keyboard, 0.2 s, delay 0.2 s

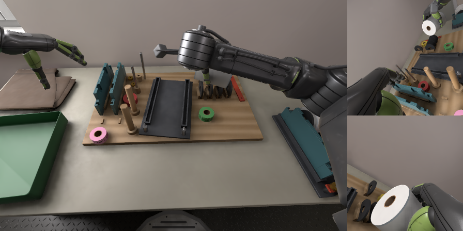R 125 325 449, 32 92 24, 32 -34 88, 84, tips 17 -2 124, 21 97 126, 4 97 125, -13 97 122, -28 94 107. L -311 297 389, 18 98 7, -69 18 -70, 96, tips 15 12 123, 21 -106 124, 4 -106 125, -13 -107 122, -28 -104 102. Base. Head 0 52. Camera 546, 0 79 62, 100 0 0

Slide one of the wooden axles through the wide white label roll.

R> x15
